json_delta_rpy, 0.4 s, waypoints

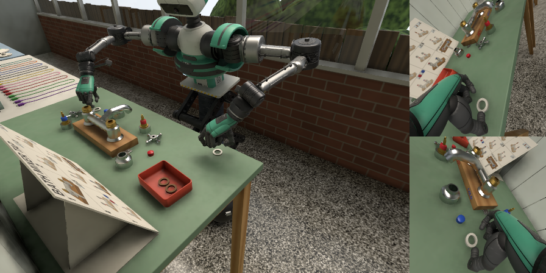R 524 -236 874, -1 0 -100, 70 71 -1, 26, tips 16 18 107, 17 74 107, 6 43 74, -10 40 66, -21 39 59. L 422 412 874, 1 1 -100, -70 71 0, 28, tips 16 -16 109, 16 -75 107, 6 -44 74, -10 -41 66, -21 -39 60. Base. Camera 943 839 1380, -61 -56 -56, -66 75 -4

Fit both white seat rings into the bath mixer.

{"right": {"position": {"x": 0.7, "y": -0.2, "z": -1.7}, "grip": 0.29, "thumb": {"thumb_x": 0.5, "thumb_y": -0.8, "thumb_z": -0.8}, "index": {"index_x": 0.0, "index_y": 2.4, "index_z": 0.7}, "middle": {"middle_x": -0.2, "middle_y": 0.0, "middle_z": 1.1}, "ring": {"ring_x": -0.2, "ring_y": 0.7, "ring_z": -0.2}, "little": {"little_x": 0.1, "little_y": 0.1, "little_z": -0.1}}, "left": {"position": {"x": 0.1, "y": 0.8, "z": -2.3}, "rotation": {"roll": -0.1, "pitch": 0.1, "yaw": 0.0}, "grip": 0.23, "thumb": {"thumb_x": 0.0, "thumb_y": -4.0, "thumb_z": -0.3}, "index": {"index_x": 1.0, "index_y": 4.3, "index_z": -1.0}, "middle": {"middle_x": 0.1, "middle_y": 0.0, "middle_z": -1.8}, "ring": {"ring_x": 0.0, "ring_y": 0.1, "ring_z": -1.8}, "little": {"little_x": 0.3, "little_y": 0.0, "little_z": -1.9}}, "base": {"forward": 0.1, "left": 0.0, "turn_left": 0.0}}
